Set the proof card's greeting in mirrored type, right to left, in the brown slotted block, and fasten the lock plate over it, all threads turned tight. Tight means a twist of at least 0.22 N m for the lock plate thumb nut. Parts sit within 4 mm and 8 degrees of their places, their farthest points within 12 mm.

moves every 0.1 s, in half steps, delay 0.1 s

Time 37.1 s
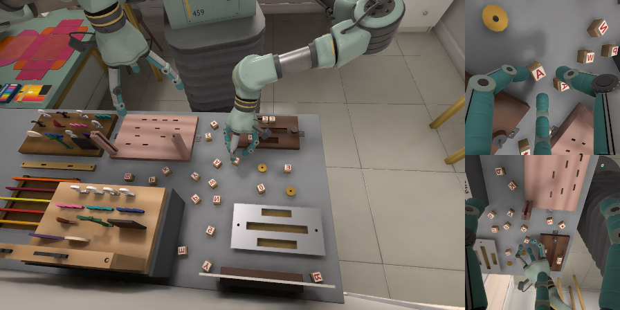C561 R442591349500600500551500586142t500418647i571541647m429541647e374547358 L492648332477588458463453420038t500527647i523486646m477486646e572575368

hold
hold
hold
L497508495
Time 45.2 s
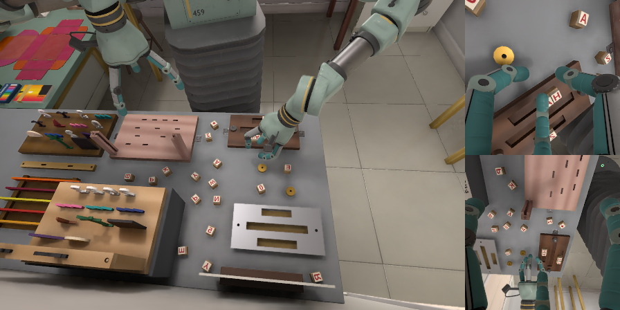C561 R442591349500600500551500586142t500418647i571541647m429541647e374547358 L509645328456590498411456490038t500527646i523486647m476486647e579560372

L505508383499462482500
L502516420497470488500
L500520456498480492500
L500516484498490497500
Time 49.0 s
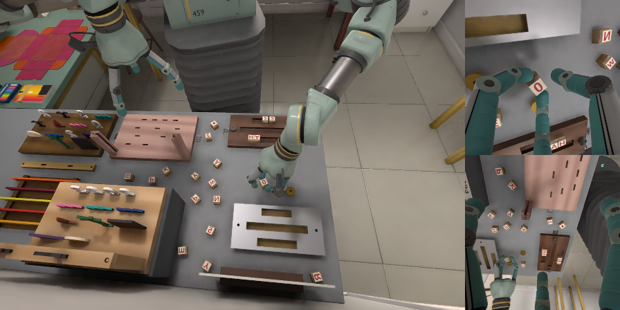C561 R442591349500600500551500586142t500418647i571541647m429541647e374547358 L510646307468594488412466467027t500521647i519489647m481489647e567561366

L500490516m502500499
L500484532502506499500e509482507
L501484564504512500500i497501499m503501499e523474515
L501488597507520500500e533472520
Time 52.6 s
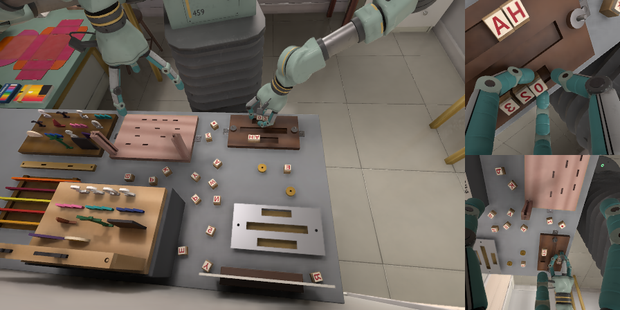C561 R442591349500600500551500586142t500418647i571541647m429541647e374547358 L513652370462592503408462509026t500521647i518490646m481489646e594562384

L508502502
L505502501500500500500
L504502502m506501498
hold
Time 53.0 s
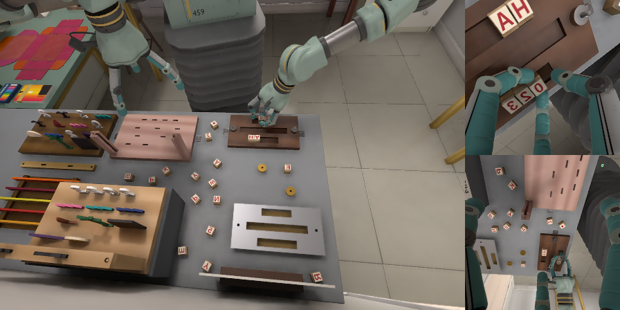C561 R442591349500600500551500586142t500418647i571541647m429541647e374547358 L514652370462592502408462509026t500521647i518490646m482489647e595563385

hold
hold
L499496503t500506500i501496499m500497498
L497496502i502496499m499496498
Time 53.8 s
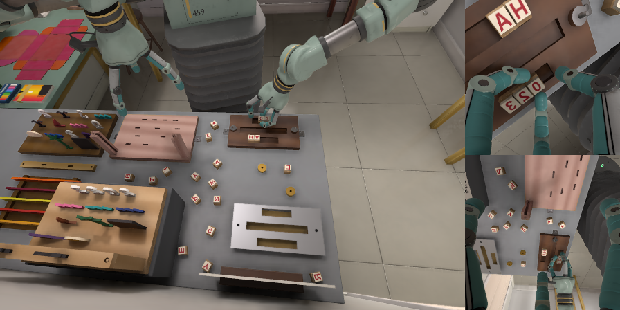C561 R442591349500600500551500586142t500418647i571541647m429541647e374547358 L513651370462592502408462509036t500527647i522485646m479486646e595562385

L494468494500498500500i502501501
L485466483500494500500t500499499i501501500
L462472451497480499500t500495499i496503499m503503499
L438482418497466499500t500499500i500501500m499500500
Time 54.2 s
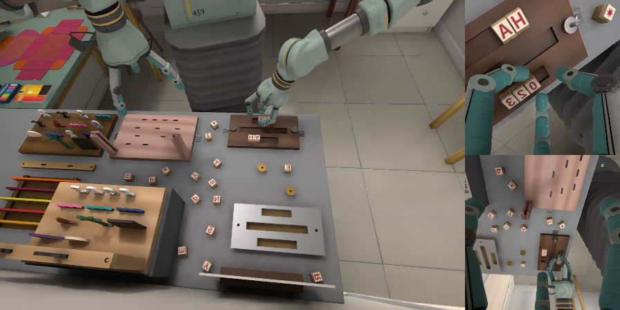C561 R442591349500600500551500586142t500418647i571541647m429541647e374547358 L510646366462592500408462504036t500526646i523487646m478486646e593559383

L420492396497456499500t500497499i496502499m503503499
L413496389498450501500t500502501i501500501m499500501e412514433
L411498385497450502500
L411498385495450503500t500502501
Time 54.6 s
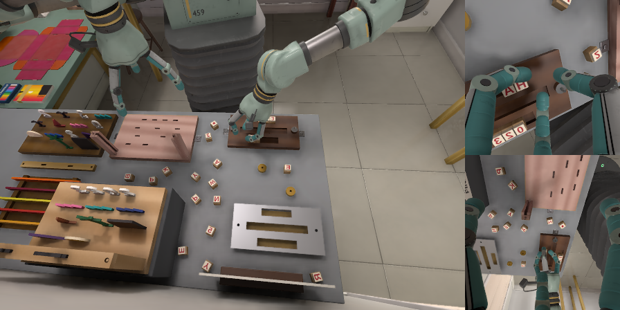C561 R442592349500600500551500586142t500418647i571541647m429541647e374547358 L495645345464592488410462477034t500525647i522488647m478488646e577561371

L414498386494450506500
L414498386495450508500
L414500386494450510500
L414500386493450511500
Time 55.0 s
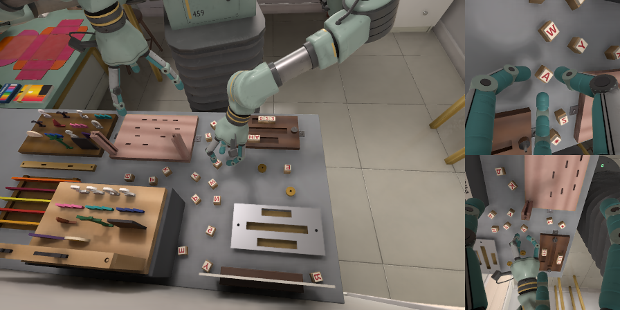C561 R442591349500600500551500586142t500418647i571541647m429541647e374547358 L480645326466591476422459454035t500526647i522487647m478487647e564565364

L422504395493454511500
L433508410494460510500
L455514436496472509500
L473516462495482508500
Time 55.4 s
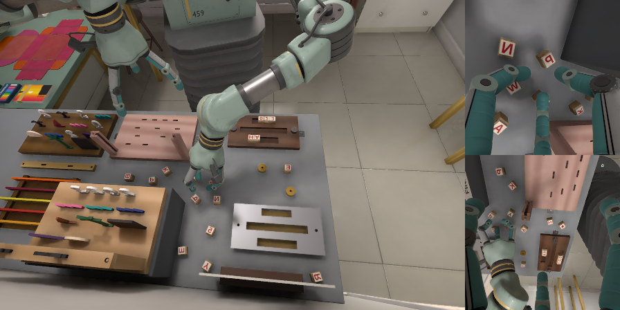C561 R442592349500600500551500586142t500418647i571541647m429541647e374547358 L464647305468588464442452434035t500526647i522488647m478487647e542574359

L491510484
L498502497497496502500
hold
hold
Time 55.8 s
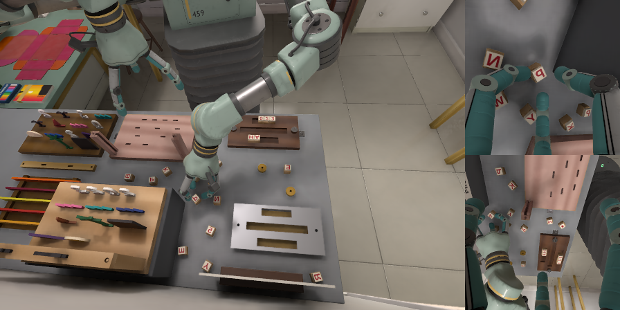C561 R442591349500600500551500586142t500418647i571541647m429541647e374547358 L463649303468587461446450433035t500526647i522488647m478487647e540576359

hold
L494510494500498500500
L488520484
L485528483500496500500
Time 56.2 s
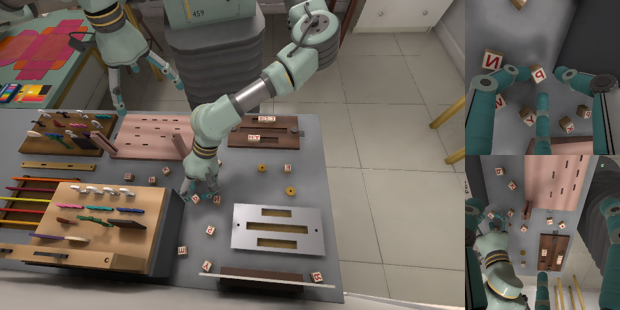C561 R442591349500600500551500586142t500418647i571541647m429541647e374547358 L462651301469587461446450432035t500526647i522488647m478487647e538578359

L491526489t500495500i495502500m504502500
L498516497t500496499i495502499m504502499
Lt500495498i494503497m506503498
Lt500499499i498501499m501501499
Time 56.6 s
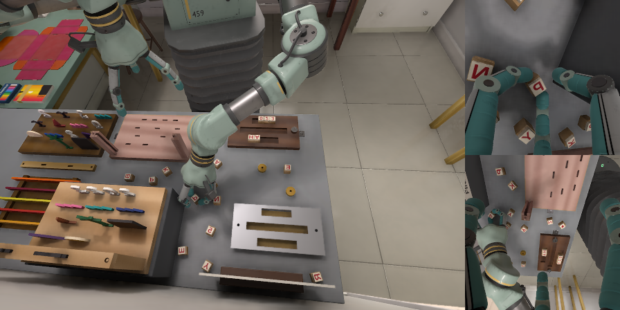C561 R442592349500600500551500586142t500418647i571541647m429541647e374547358 L460655299469587461447450431028t500522646i519489647m480489646e535581359

Lt500497499i495503498m505502498
hold
hold
L503494505
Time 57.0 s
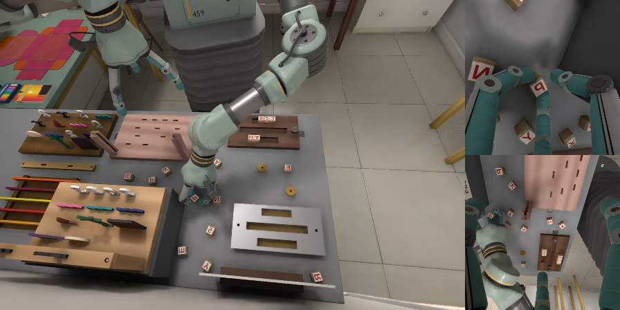C561 R442591349500600500551500586142t500418647i571541647m429541647e374547358 L460655299469587461447450431024t500519645i518491646m481490646e535581359

L505488509t500499500
L512476516
L518464522
L520456526e528462500
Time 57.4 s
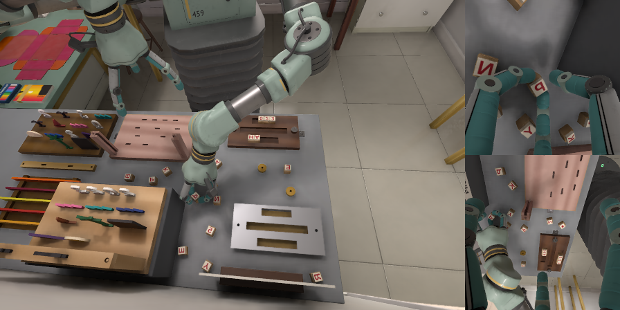C561 R442592349500600500551500586142t500418647i571541647m429541647e374547358 L461652301469587461447450432023t500518645i518491646m481490646e537579359

L519458524
L511472519
L506486510
hold
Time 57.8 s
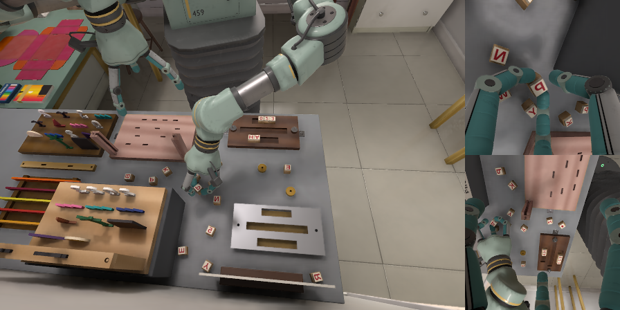C561 R442591349500600500551500586142t500418647i571541647m429541647e374547358 L464646304469587460447450432023t500518645i518491646m481490646e542572359

L501496502
hold
L503496505
L513490513499504498500
L527486526499510498500
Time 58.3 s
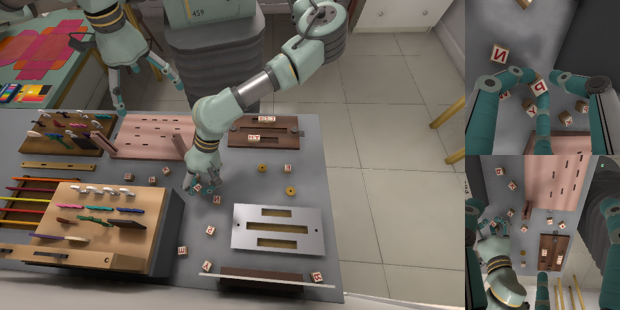C561 R442592349500600500551500586142t500418647i571541647m429541647e374547358 L464646304469587461447450432023t500518645i518491646m481490646e543572359

L555484549500524496500
L579488572500536496500
L598492588497546495500
L605494596497550495500
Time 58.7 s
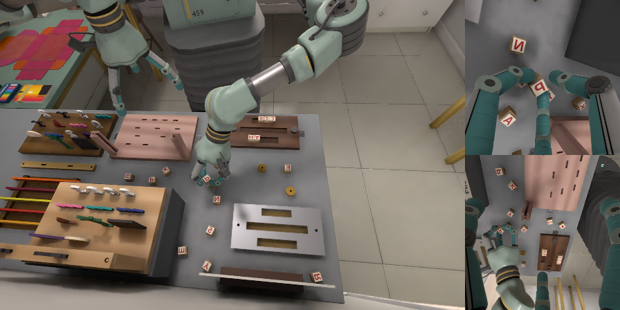C561 R442591349500600500551500586142t500418647i571541647m429541647e374547358 L475644314465587465435451442023t500518645i518491646m481490646e559568363

L606496598495552496500
L605496599495552496500e613478561
L605498599494552497500e608478569
L604498597493552500500e607480579
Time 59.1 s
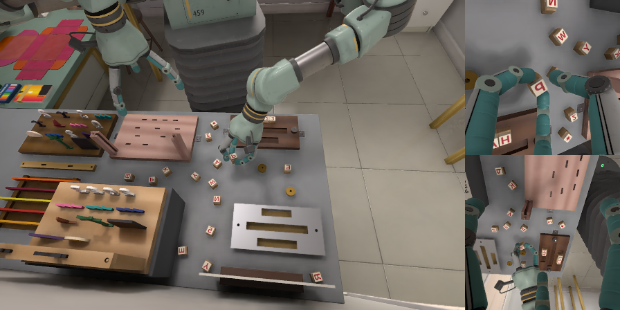C561 R442592349500600500551500586142t500418647i571541647m429541647e374547358 L495643332458587475419451468023t500518645i518491646m481490646e582564374

L597498589494548501500
L583502579494540501500
L559506556496530500500
L534510534497520502500
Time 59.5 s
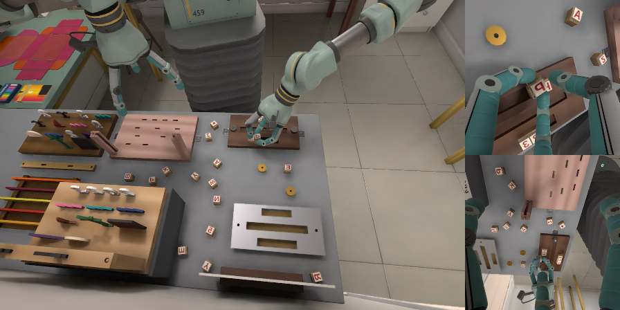C561 R442591349500600500551500586142t500418647i571541647m429541647e374547358 L512643347451586484414450495023t500518645i518491646m481490646e598562388

L514508515
L504502507500504500500
hold
hold
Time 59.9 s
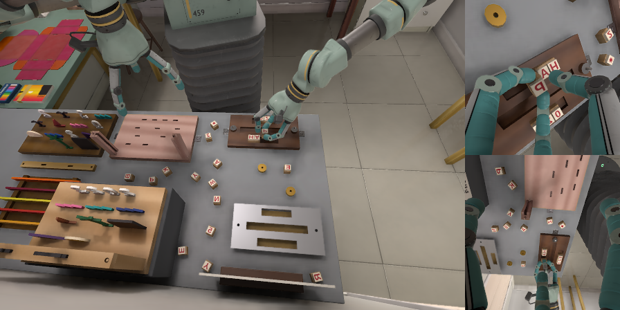C561 R442591349500600500551500586142t500418647i571541647m429541647e374547358 L515645350450585486414449502023t500518645i518491646m481490646e600563390

hold
hold
hold
L498498501
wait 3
L497504502499500498500
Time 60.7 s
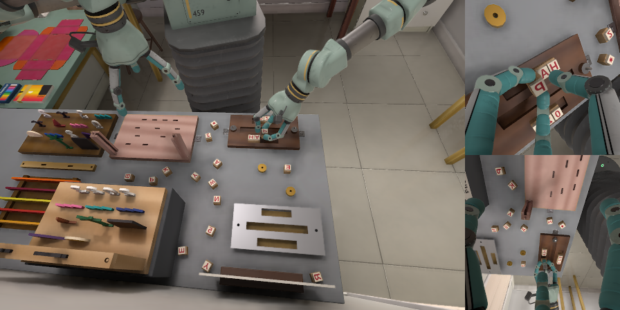C561 R442591349500600500551500586142t500418647i571541647m429541647e374547358 L515645350450585486414450502023t500518645i518491646m481490646e599563390

L496510500
L496516500
L498516501
L499518503
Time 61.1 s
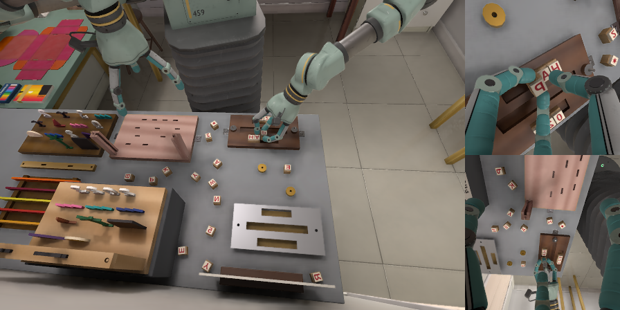C561 R442591349500600500551500586142t500418647i571541647m429541647e374547358 L514647350450586486413450502023t500518645i518491646m481490646e599564389

L499518503
L500516504
L500510504
L501504506
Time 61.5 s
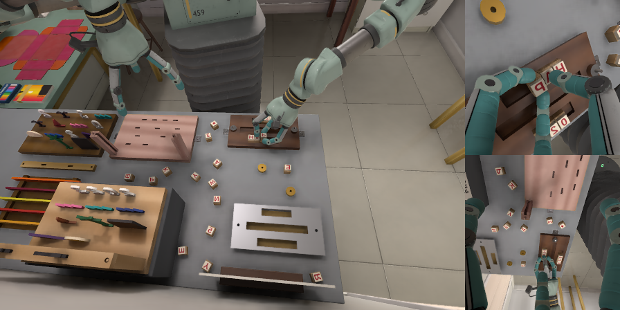C561 R442591349500600500551500586142t500418647i571541647m429541647e374547358 L514651350450586486413450502023t500518645i518491646m481490646e598567388

L500500507502500499500
L498502504509500499500
L496504498517500497500
L494506494524500497500m504501499
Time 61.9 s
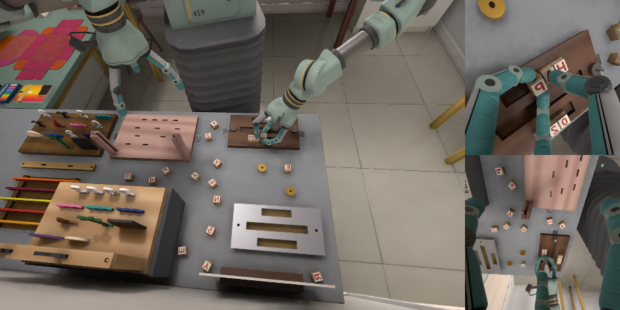C561 R442591349500600500551500586142t500418647i571541647m429541647e374547358 L514652350451587490413451499023t500518645i518492646m481490646e597567387

L492504495524500497500
L494502497516500500500
hold
hold
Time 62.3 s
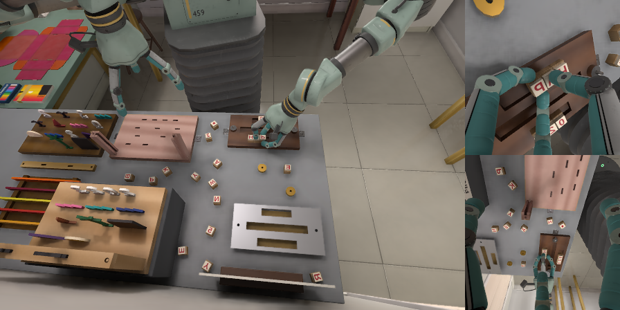C561 R442591349500600500551500586142t500418647i571541647m429541647e374547358 L514653349452588500413452494023t500518645i518491646m481490646e594568384

hold
hold
R491498501500490500500
R483498498500478500500 Lt500502500i498499499m502500499
R466498497500458500500 Lt500506501i502497500m498498500
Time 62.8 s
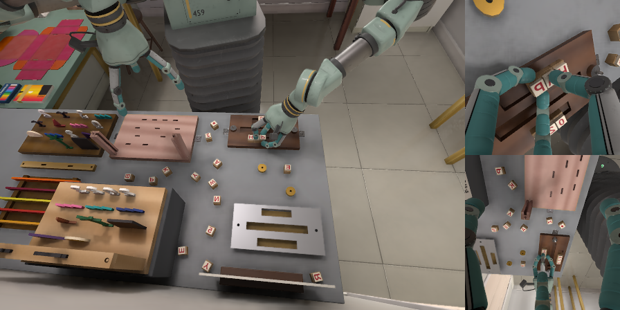C561 R442591349500600500549500587142t500418647i571541647m429541647e374547359 L514653349452588500413452494023t500518645i518491646m481490646e594568383

R450498494500440500500 Lt500509502i505495501m496497501
R439496492500424500500 Li506495501m495497501
R434496490498418501500 Lm495496501
R441496491498422501500 Li506495502m495496501
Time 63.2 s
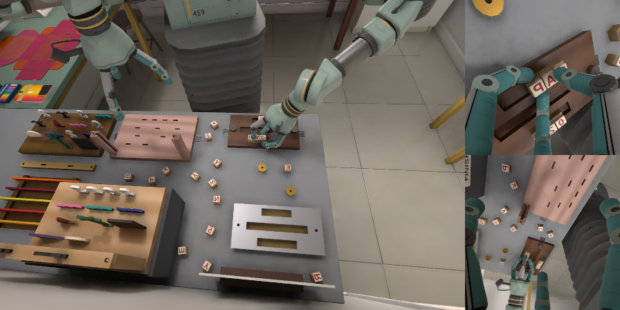C561 R432591347500600501510499600142t500418647i571541647m429541647e364546366 L513653349452588500413452494033t500526647i521489645m479488646e594568383

R449498493500434500500
R465498495500452500500 Li506495502
R477498497500468500500 Lm497497501
Li506495502
